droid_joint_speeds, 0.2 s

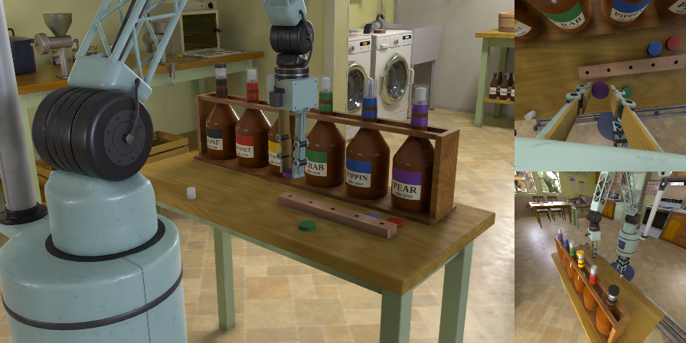R joints -11 35 120 1 25 25, 666 125 134, 0 1 -100, -26 -97 -1, 43. Torso joints 148. Camera -403 -779 586, 68 66 -32, 69 -73 -3

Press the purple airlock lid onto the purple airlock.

[0.19, -0.17, -0.26, 0.00, 0.42, -0.24, 0.81, 0.000]
